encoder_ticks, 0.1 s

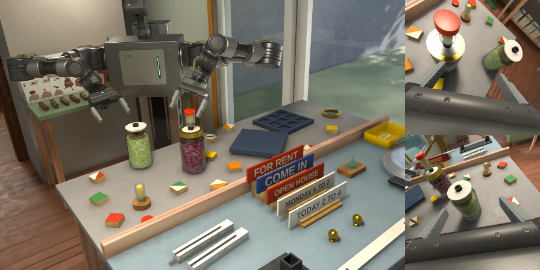R joints 98 33 -92 137 -50 -44 -40, 497 -32 202, 62 61 -49, 68 -73 -6, 110. L joints 97 62 -71 138 -73 -7 -32, 487 255 214, 54 -39 -74, -40 -90 19, 110. Torso joints 625. Base. Camera 1856 521 737, -90 -14 -41, -12 99 -6
3163,2422,1004,3612,1484,1551,1594,110,3150,2758,1240,3619,1220,1969,1682,110,625,0,0,2048

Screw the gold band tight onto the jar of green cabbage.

2933,2494,1081,3569,1724,1560,1179,110,3154,2845,1243,3625,1211,2004,1706,110,625,0,0,2048
